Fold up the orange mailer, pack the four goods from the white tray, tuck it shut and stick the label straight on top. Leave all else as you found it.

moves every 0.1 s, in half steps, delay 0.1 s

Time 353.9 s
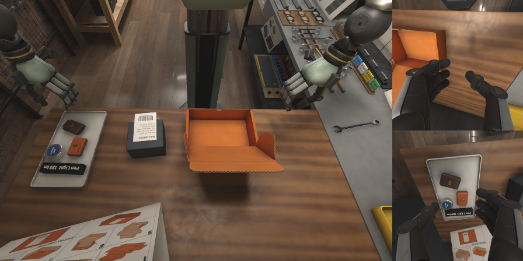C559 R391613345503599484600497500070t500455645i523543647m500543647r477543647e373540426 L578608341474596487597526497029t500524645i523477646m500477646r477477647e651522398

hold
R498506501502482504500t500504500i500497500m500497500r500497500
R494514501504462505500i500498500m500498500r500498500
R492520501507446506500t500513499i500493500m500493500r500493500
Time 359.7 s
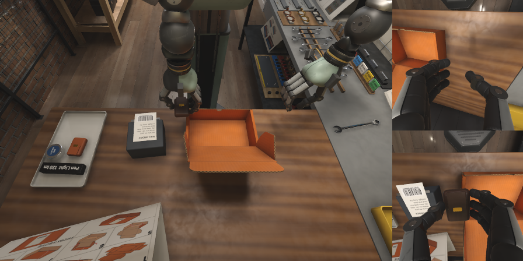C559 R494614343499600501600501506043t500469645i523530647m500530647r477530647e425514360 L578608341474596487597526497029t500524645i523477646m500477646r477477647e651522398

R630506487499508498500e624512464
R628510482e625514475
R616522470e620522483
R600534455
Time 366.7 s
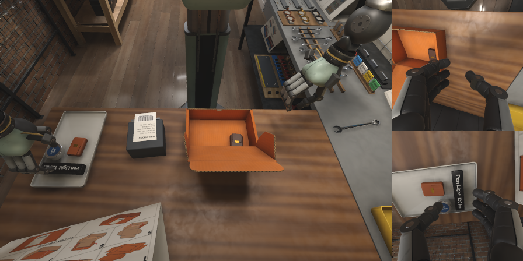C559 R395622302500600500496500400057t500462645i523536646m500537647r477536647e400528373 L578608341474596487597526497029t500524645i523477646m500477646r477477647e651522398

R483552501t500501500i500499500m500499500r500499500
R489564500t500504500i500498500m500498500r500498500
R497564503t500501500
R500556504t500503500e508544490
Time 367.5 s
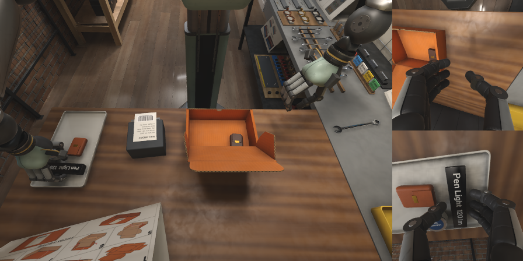C559 R391643302500600501496501400043t500470644i523531646m500531646r477530646e403540370 L578608341474596487597526497029t500524645i523477646m500477646r477477647e651522398

R502508504
hold
hold
hold
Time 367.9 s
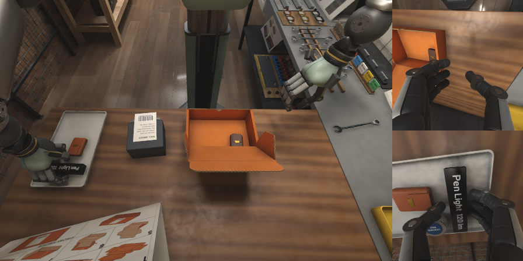C559 R391646302500600500497500400046t500468645i523531646m500531646r477531647e404542369 L578608341474596487597526497029t500524645i523477646m500477646r477477647e651522398

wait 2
Rt500503500i500497500m500497500r500496500
Rt500505500i500496500m500495500r500495500
Ri500496500r500495500
Rt500505500i500496500m500495500r500495500
Rt500505500i500496500m500495500r500495500
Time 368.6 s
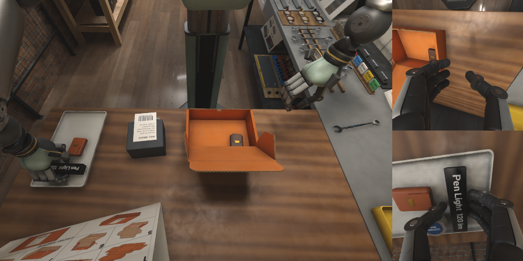C559 R391646302500600500496500400039t500471645i523528646m500528646r477527647e403542370 L578608341474596487597526497029t500524645i523477646m500477646r477477647e651522398

Rt500505500i500496500r500495500
Rt500505500i500496500m500496500r500495500
Rt500502500i500496500m500496500r500499500
Rt500499500i500496500m500501500
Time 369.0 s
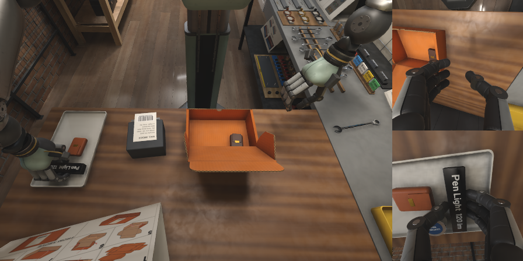C559 R391646302500600500496500400030t500475645i523524646m500523646r477523647e403542370 L578608341474596487597526497029t500524645i523477646m500477646r477477647e651522398

Rt500503499i500499500m500499500r500497499
Rt500509497i500498499m500497499r500495498
Rt500514496i500496499m500494499r500493498
Rt500514495i500495498m500493498r500492498
Rt500513496i500494498
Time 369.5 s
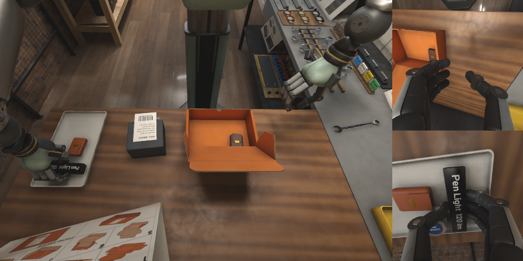C559 R391646302500600500496500400028t500477645i523522646m500522647r477522647e403542370 L578608341474596487597526497029t500524645i523477646m500477646r477477647e651522398

hold
hold
R501476502
R501454502
R502434504
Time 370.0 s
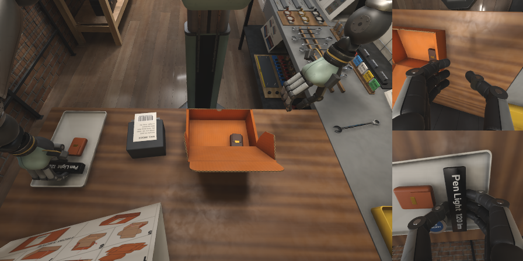C559 R391643302500600500496500400027t500477645i523522646m500522646r477522647e403541370 L578608341474596487597526497029t500524645i523477646m500477646r477477647e651522398

R508420507500498500500
R529402515500488500500
R559396528500474500500
R589418541500458500500e477450532
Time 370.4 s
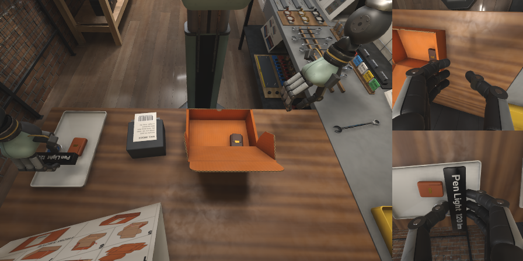C559 R395625304500600499503500400027t500477645i523522646m500522646r477522647e399532374 L578608341474596487597526497029t500524645i523477646m500477646r477477647e651522398

R612446553503446501500e487462524
R622468557503440501500e496476511
R627482557502438499500e505470502
R629492558502438499500e516470491
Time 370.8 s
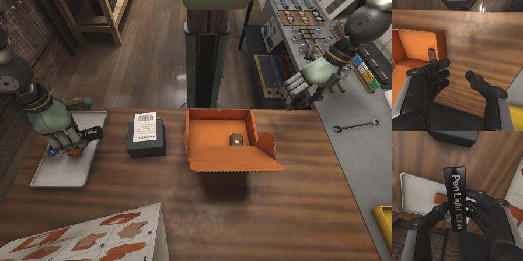C559 R419614315499600499543500410027t500477645i523522646m500522646r477522647e394523381 L578608341474596487597526497029t500524645i523477646m500477646r477477647e651522398

R628496561502440499500e524478480
R630498560502438499500e531484471
R628498556502440499500e540486462
R629502554502440499500e552484455
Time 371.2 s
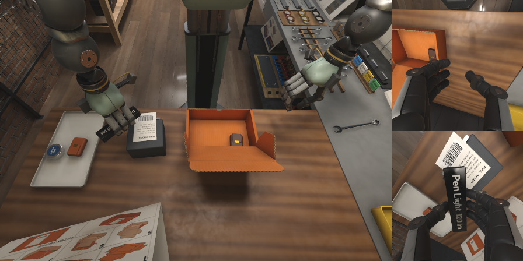C559 R447613327499600499579500438027t500477645i523522646m500522646r477522647e398518378 L578608341474596487597526497029t500524645i523477646m500477646r477477647e651522398

R631502553502442499500
R631500548502446499500
R632502546502448499500
R632504535502454499500e602490443
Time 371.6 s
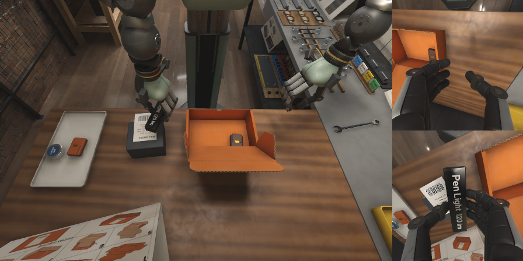C559 R476614338499600500597501477027t500477645i523522646m500522646r477522647e412515367 L578608341474596487597526497029t500524645i523477646m500477646r477477647e651522398

R634506521501462497500e614494446
R631514498499478498500e621506452
R619526477e620520459
R577548472e585538470
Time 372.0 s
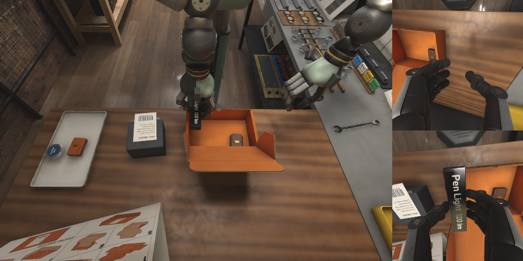C559 R505616340499600500600501500027t500477645i523522646m500522646r477522647e436514356 L578608341474596487597526497029t500524645i523477646m500477646r477477647e651522398

R534564474e546544481
R504572485
R496570495499500498500e506558489
R494566501
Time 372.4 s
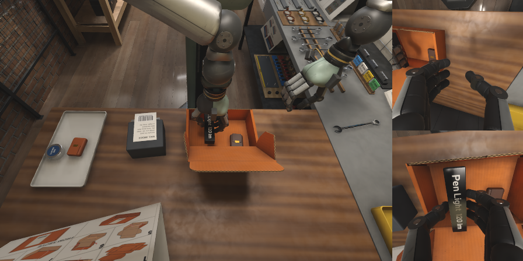C559 R513631335499600500600501500027t500477645i523522646m500522646r477522647e449522351 L578608341474596487597526497029t500524645i523477646m500477646r477477647e651522398

R496562502
R498550501
R499538503
R496526502
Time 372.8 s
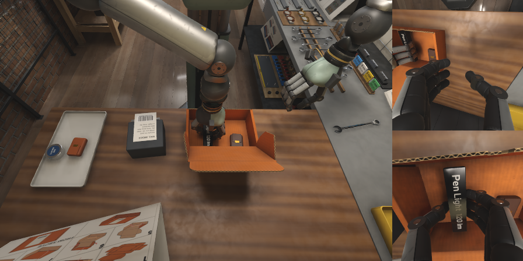C559 R513643335499600500600501500027t500477645i523522646m500522646r477522647e451533349 L579608341474596487597526497029t500524645i523477646m500477646r477477647e651522398

R496516502
R498506501
hold
hold
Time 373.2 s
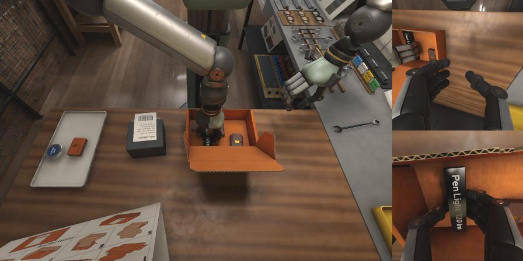C559 R513646335500600500600500500027t500477645i523522646m500522646r477522647e451535349 L578608341474596486597526497029t500524645i523477646m500477646r477477647e651522398

Rt500509497i500496499m500495499r500494499
Rt500503499i500499500m500498500r500498500
Rt500499500i500501500m500501500r500501500
hold
Ri500501500m500501500r500501500
Rt500499500i500501500m500501500r500501500
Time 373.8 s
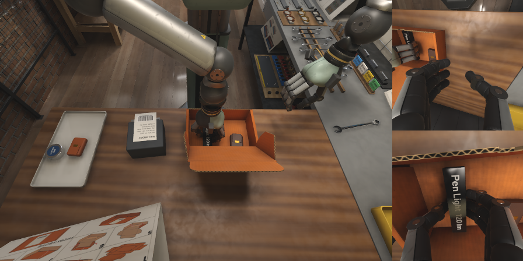C559 R513647335500600500600500500030t500475645i523523646m500523646r477523647e451536349 L579608341474596487597526497029t500524645i523477646m500477646r477477647e651522398

Rt500497500i500503500m500503500r500503500
Rt500495500i500505500m500505500r500505500
Rt500495500m500504500
Rt500497500i500502500
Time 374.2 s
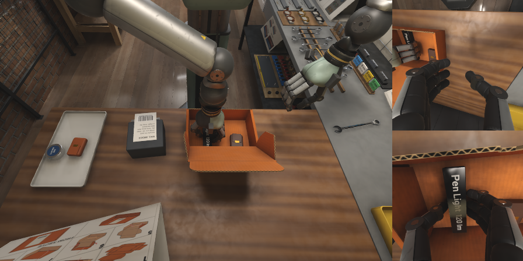C559 R513647335500600500600500500035t500473645i523526646m500526646r477525647e451536349 L579608341474596487597526497029t500524645i523477646m500477646r477477647e651522398

hold
hold
R497496503500500504500
R496490502500500524500
R494484501499500547500e632482502
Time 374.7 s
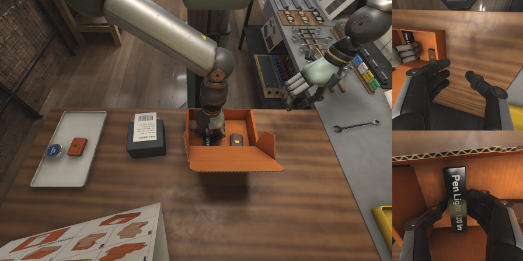C559 R512647335498600500600502500040t500470645i523528646m500528647r477528647e452536349 L578608341474596487597526497029t500524645i523477646m500477646r477477647e651522398

R491482504500500555500e653476512
R486484504500500553500e650480527
R478488501499500547500e631496533
R478486501499500536500e597506531
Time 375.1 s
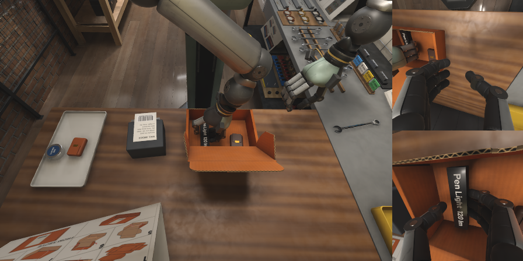C559 R510644335463593500593537500040t500470645i523528646m500528647r477528647e481531351 L579608341474596487597526497029t500524645i523477646m500477646r477477647e651522398

R490466502499500512500
R507444506500500485500
R521424508502500460500e394436480
R527416512501500443500
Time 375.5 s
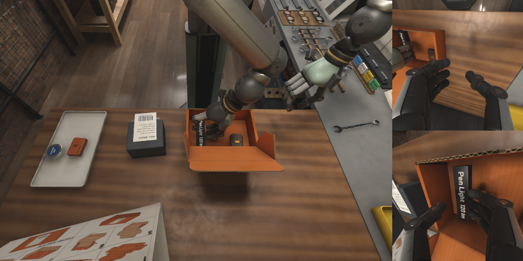C559 R508636335454589500589546500040t500470645i523528646m500528647r477528647e487526354 L579608341474596487597526497029t500524645i523477646m500477646r477477647e651522398

R497414517500500441500
R459422525500500447500
R418442528500504465500
R385460523500508485500e349482544
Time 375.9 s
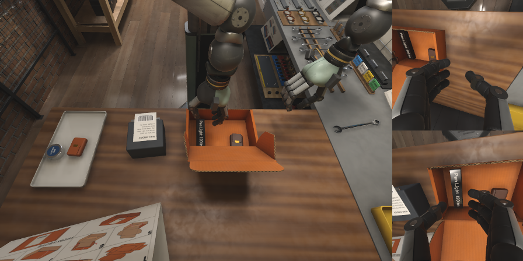C559 R510621338488599500599512500040t500470645i523528646m500528647r477528647e449513353 L578608341474596487597526497029t500524645i523477646m500477646r477477647e651522398

R370478513502516495500e372488551
R368490498502526499500
R367498488501534502500
R366502481501540502500
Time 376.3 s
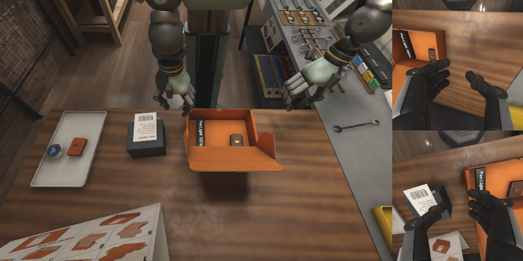C559 R482613341500600500599500488040t500470645i523528646m500528647r477528647e418511364 L578608341474596487597526497029t500524645i523477646m500477646r477477647e651522398

R365506478500542500500e417522559
R366508475500544500500e428522559
R369508473500544500500e440522556
R369510471500546500500e453524547
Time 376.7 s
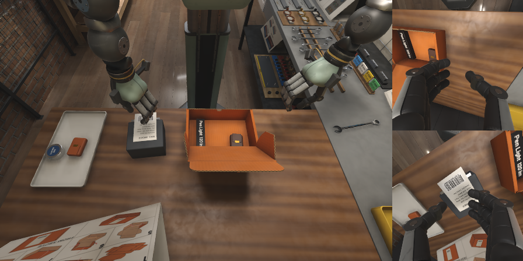C559 R453615336500600500591500458040t500470645i523528646m500528647r477528647e399516378 L578608341474596487597526497029t500524645i523477646m500477646r477477647e651522398

R372512470499546503500e464522538
R370512469499548503500e471520533
R370510469498548501500e478518525
R372510470498546501500e487516515
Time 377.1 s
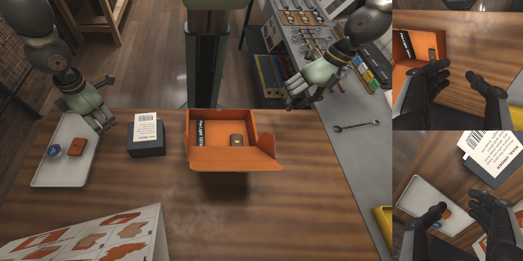C559 R424618329500600500570500428040t500470645i523528646m500528647r477528647e389521388 L578608341474596487597526497029t500524645i523477646m500477646r477477647e651522398

R375510471499546503500e496512502
R387510472501542502500
R406508477498536501500
R425506484498528501500
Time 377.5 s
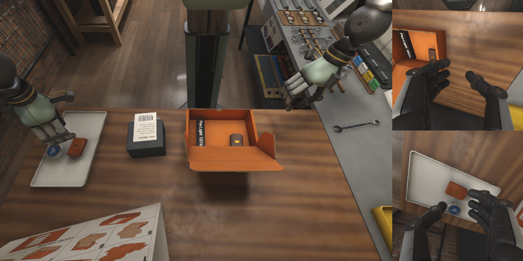C559 R397620322500600501542500409040t500470645i523528646m500528647r477528647e387524390 L578608341474596486597526497029t500524645i523477646m500477646r477477647e651522398

R442502489499522503500
R458500490499516503500
R478500495498508501500
R493498499
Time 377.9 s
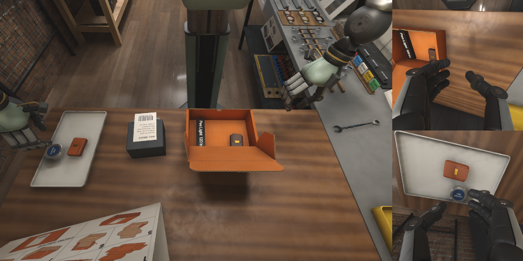C559 R384622319500600500526500403040t500470645i523528646m500528647r477528647e388526388 L578608341474596487597526497029t500524645i523477646m500477646r477477647e651522398

hold
R503498501501500502500
R503498501
hold
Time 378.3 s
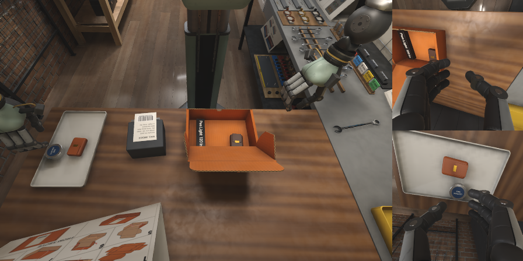C559 R382622318500600500524500403040t500470645i523528646m500528647r477528647e388526388 L578608341474596487597526497029t500524645i523477646m500477646r477477647e651522398

Rt500499500i500502501m500501500r500501500
R497506503t500495500i500505501m500505500r500505500
R490514502t500492500i500508500m500508500r500508500
R489520500t500489500i500510500m500511500r500510500
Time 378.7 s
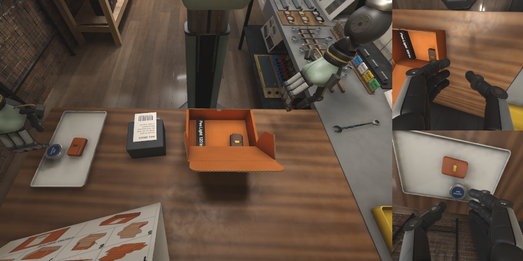C559 R382622318499600500524500403042t500469645i523530647m500529647r477529647e388526388 L578608341474596487597526497029t500524645i523477646m500477646r477477647e651522398

R491524500t500488500i500511500m500512500r500511500
R492528501t500489500i500511500m500511500r500511500
R496534502t500492500e501528493
R498538501e499532494
